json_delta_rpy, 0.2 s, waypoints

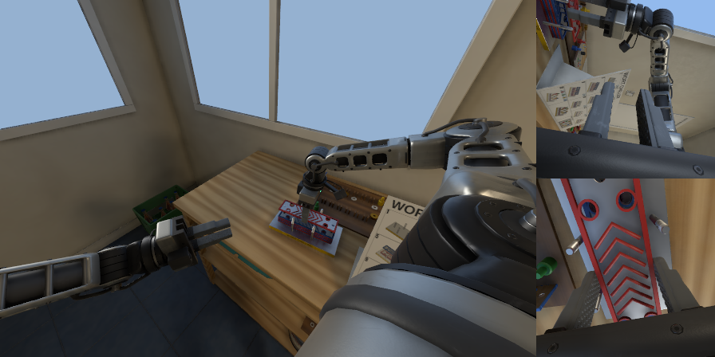R 332 -445 870, 0 1 -100, -31 95 1, 57. L 360 -158 1000, -31 -95 1, 0 1 100, 25. Base. Camera 105 -58 1327, 60 -54 -59, -67 -75 0

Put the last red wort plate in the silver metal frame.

{"right": {"position": {"x": 0.0, "y": 0.0, "z": -15.0}, "rotation": {"roll": -0.7, "pitch": -0.1, "yaw": 0.0}, "grip": 0.43}, "left": {"position": {"x": 0.1, "y": -0.6, "z": 0.8}, "rotation": {"roll": 0.0, "pitch": -0.2, "yaw": 0.0}}}
